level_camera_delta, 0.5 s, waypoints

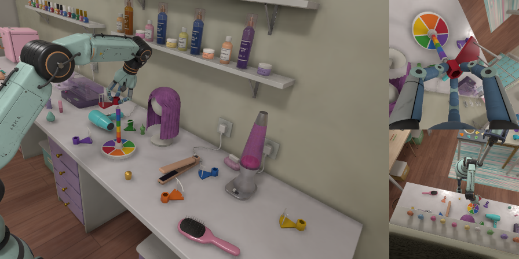R -289 421 1022, -41 90 16, -84 -44 33, 26, tips 0 -21 146, 19 11 146, -18 10 146. Base. Camera 693, 6 46 89, 99 -12 0

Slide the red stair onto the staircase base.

R506510502500500500486t500507497i490495496m510496496 B499500500
